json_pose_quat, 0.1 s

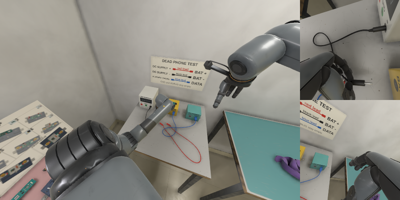R 558 88 425, 0 0 -100, 100 0 0, 96, tips 17 -13 122, 29 106 123, 6 107 125, -18 107 121. L 549 388 36, 47 -26 -84, 73 -43 54, 0, tips 16 -36 107, 24 -51 109, 6 -45 64, -14 -43 57. Base. Head 46 41. Camera 108 61 699, 53 55 -65, 72 -69 0
{"right": {"position": [0.558, 0.088, 0.425], "rotation": [0.000, 0.707, 0.707, 0.000], "gripper": 0.096, "thumb": [0.017, -0.013, 0.122], "index": [0.029, 0.106, 0.123], "middle": [0.006, 0.107, 0.125], "ring": [-0.018, 0.107, 0.121]}, "left": {"position": [0.549, 0.388, 0.036], "rotation": [0.242, 0.831, 0.479, 0.146], "gripper": 0.000, "thumb": [0.016, -0.036, 0.107], "index": [0.024, -0.051, 0.109], "middle": [0.006, -0.045, 0.064], "ring": [-0.014, -0.043, 0.057]}, "base": [0.000, 0.000, 0.000], "head": [0.805, 0.708]}

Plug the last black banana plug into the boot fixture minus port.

{"right": {"position": [0.559, 0.088, 0.425]}, "left": {"position": [0.551, 0.388, 0.037], "rotation": [0.235, 0.831, 0.485, 0.137], "thumb": [0.018, -0.039, 0.106], "index": [0.024, -0.047, 0.107], "middle": [0.006, -0.045, 0.066], "ring": [-0.014, -0.043, 0.059]}}
